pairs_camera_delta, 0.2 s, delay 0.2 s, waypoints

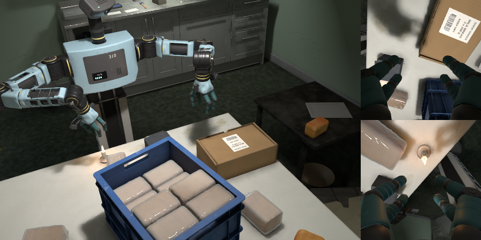R -371 42 1501, 23 63 74, -82 -28 49, 45, tips 18 -31 131, 19 31 131, -19 31 131, -19 -31 131. L 101 -61 1471, 7 82 57, 66 39 -64, 70, tips 19 43 131, 19 -43 131, -19 -43 131, -19 43 131. Base. Camera 1064, -6 -82 -57

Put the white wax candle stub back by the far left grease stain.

R: position x=+1 y=+0 z=+0 rotation rx=+0.0 ry=-0.1 rz=+0.1 grip=-1 thumb thumb_x=+0 thumb_y=+0 thumb_z=+0 index index_x=+0 index_y=+0 index_z=+0 middle middle_x=+0 middle_y=+0 middle_z=+0 ring ring_x=+0 ring_y=+0 ring_z=+0 | L: position x=+2 y=+0 z=+1 rotation rx=+0.0 ry=-0.1 rz=+0.1 grip=+1 thumb thumb_x=+0 thumb_y=-1 thumb_z=+0 index index_x=+0 index_y=+0 index_z=+0 middle middle_x=+0 middle_y=+0 middle_z=+0 ring ring_x=+0 ring_y=+0 ring_z=+0 | base forward=-3 left=-39 turn_left=+0.7
